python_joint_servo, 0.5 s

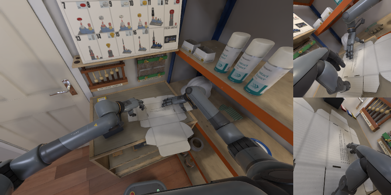R joints 20 38 -15 83 69 -70 -58, 583 -281 13, 5 -4 -100, 39 92 -2, 96, tips 18 -30 114, 33 140 100, 6 142 112, -21 141 101. L joints 26 49 -53 122 35 -38 17, 504 -2 132, 19 -27 -94, -54 77 -33, 40, tips 16 -18 124, 26 -75 124, 6 -75 124, -13 -40 67. Torso joints 779. Base. Head -7 47. Camera 126 -8 654, 68 -8 -73, -12 -99 0
right.servo_j([0.349, 0.662, -0.270, 1.453, 1.208, -1.226, -1.016])
right.gripper.move(0.096)
right.move_thumb(0.018, -0.030, 0.114)
right.move_index(0.033, 0.140, 0.100)
right.move_middle(0.006, 0.142, 0.112)
right.move_ring(-0.021, 0.141, 0.101)
left.servo_j([0.455, 0.848, -0.919, 2.130, 0.614, -0.666, 0.300])
left.gripper.move(0.040)
left.move_thumb(0.016, -0.018, 0.124)
left.move_index(0.026, -0.075, 0.124)
left.move_middle(0.006, -0.075, 0.124)
left.move_ring(-0.013, -0.040, 0.067)
torso.move(0.779)
base.move(0.000, 0.000, 0.000)
head.move(-0.121, 0.819)

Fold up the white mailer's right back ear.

right.servo_j([0.350, 0.653, -0.278, 1.422, 1.210, -1.219, -1.029])
right.move_thumb(0.020, -0.031, 0.114)
right.move_middle(0.006, 0.134, 0.118)
left.servo_j([0.303, 0.728, -0.965, 1.965, 0.450, -0.439, 0.235])
left.move_thumb(0.017, -0.018, 0.124)
